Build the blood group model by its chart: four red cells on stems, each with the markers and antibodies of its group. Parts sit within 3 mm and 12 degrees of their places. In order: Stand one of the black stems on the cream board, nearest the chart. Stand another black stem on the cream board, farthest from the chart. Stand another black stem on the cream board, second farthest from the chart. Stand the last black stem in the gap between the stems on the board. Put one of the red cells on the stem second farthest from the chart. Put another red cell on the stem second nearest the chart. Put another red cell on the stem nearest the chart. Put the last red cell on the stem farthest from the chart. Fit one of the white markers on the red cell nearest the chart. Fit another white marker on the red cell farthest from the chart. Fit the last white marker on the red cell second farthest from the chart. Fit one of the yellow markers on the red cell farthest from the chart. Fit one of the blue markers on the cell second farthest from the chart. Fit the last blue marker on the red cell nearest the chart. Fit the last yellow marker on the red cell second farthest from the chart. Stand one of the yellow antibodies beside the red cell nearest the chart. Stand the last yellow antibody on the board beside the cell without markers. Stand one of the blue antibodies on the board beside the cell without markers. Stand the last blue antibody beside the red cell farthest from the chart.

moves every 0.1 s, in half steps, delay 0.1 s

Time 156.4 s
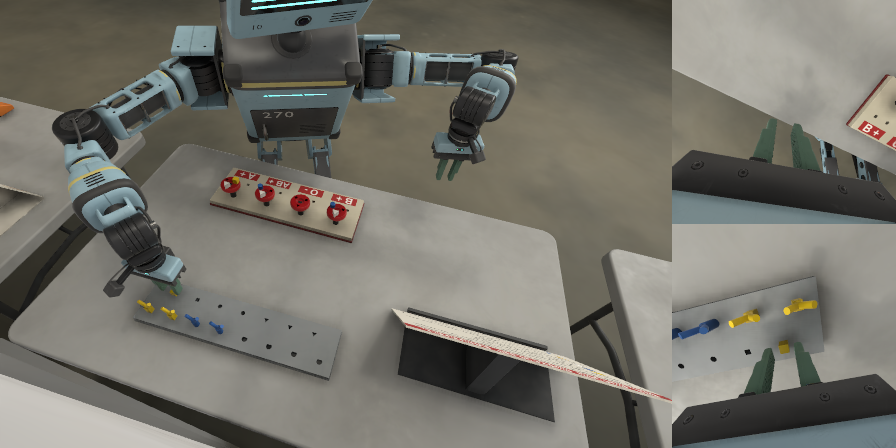C553 R414688341501600499403501525028e367625404 L584656415500600500400500503021e622613480

hold
hold
R502518501
R501532503
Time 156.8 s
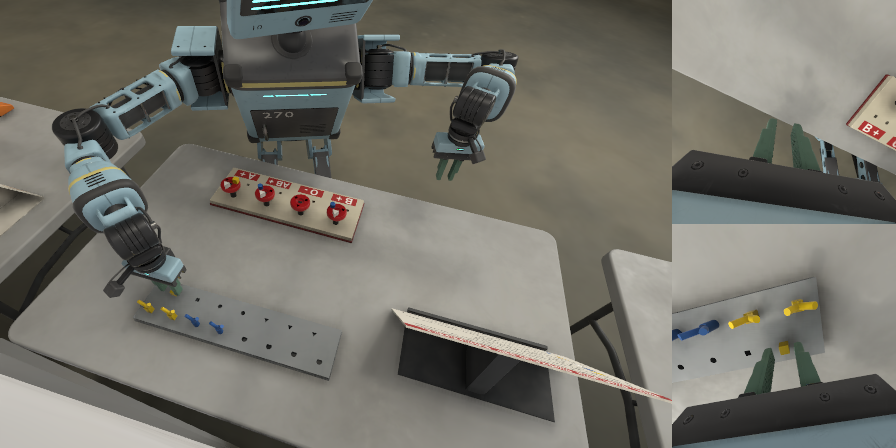C553 R414688341501600499403501525028e367625404 L584656415500600500400500503021e622613480

R499526502
R500512500500500500472
R500504500
hold
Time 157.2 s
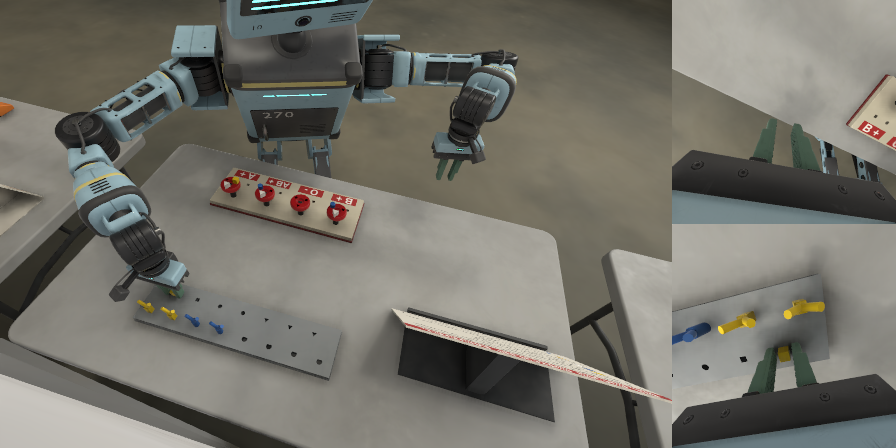C553 R414693342501600499403501525015e367628404 L584656415500600500400500503021e622613480

hold
R500496500
R500482500
R503464503
